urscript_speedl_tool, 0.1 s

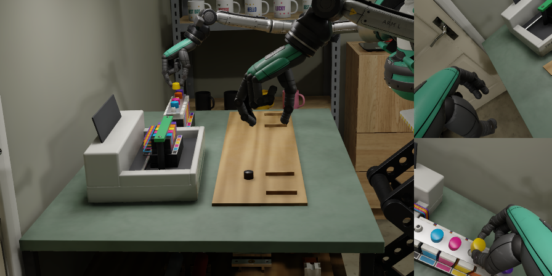R -111 360 1767, 0 97 -24, -100 1 6, 9, tips 16 29 124, 17 62 125, 6 45 63, -10 42 56, -22 42 51. L 99 281 1031, 0 100 0, 100 0 -9, 43, tips 15 -18 125, 24 -76 125, 6 -76 125, -10 -40 66, -21 -39 59. Base. Camera 528, -1 29 96, 100 4 0

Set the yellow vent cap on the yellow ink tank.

speedl(in_tool([-0.014, 0.000, 0.036, 0.02, 0.04, 0.00]), a=5) # right
rq_move(255) # right
set_thumb([0.000, 0.000, 0.000]) # right
set_index([0.000, 0.000, 0.000]) # right
set_middle([0.000, 0.000, 0.000]) # right
set_ring([0.000, 0.000, 0.000]) # right
set_little([0.000, 0.000, 0.000]) # right
speedl(in_tool([0.000, 0.000, 0.000, 0.00, 0.00, 0.00]), a=5) # left
rq_move(142) # left
set_thumb([0.000, 0.000, 0.000]) # left
set_index([0.000, 0.000, 0.000]) # left
set_middle([0.000, 0.000, 0.000]) # left
set_ring([0.000, 0.000, 0.000]) # left
set_little([0.000, 0.000, 0.000]) # left
set_base([0.000, 0.000, 0.00])
